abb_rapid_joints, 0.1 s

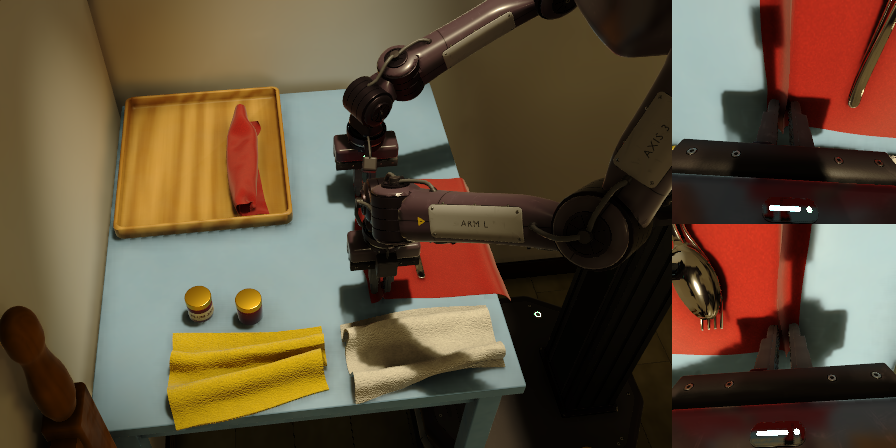R joints -6 7 -14 77 -15 -69 -61, 378 -166 13, 0 0 -100, 100 0 0, 11. L joints 18 13 -52 64 -45 -58 -1, 383 61 13, 0 0 -100, -100 0 0, 11. Torso joints 944. Base. Camera 550 808 1039, -8 -65 -75, -99 12 0
T_ROB_R: MoveAbsJ [-5.8,7.0,-14.1,77.2,-14.8,-68.8,-61.3], vmax, fine, tool0;
T_ROB_R: g_MoveTo 10.8;
T_ROB_L: MoveAbsJ [18.4,13.3,-51.5,64.1,-44.8,-57.5,-1.1], vmax, fine, tool0;
T_ROB_L: g_MoveTo 10.8;
Set_torso [944.4];
Set_base [0.0,0.0,0.0];

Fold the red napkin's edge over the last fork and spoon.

T_ROB_R: MoveAbsJ [-5.7,6.9,-14.1,76.6,-14.8,-68.5,-61.4], vmax, fine, tool0;
T_ROB_R: g_MoveTo 7.8;
T_ROB_L: MoveAbsJ [18.3,13.5,-51.7,63.9,-44.5,-56.9,-1.4], vmax, fine, tool0;
T_ROB_L: g_MoveTo 7.9;
Set_base [0.1,-0.1,0.0];
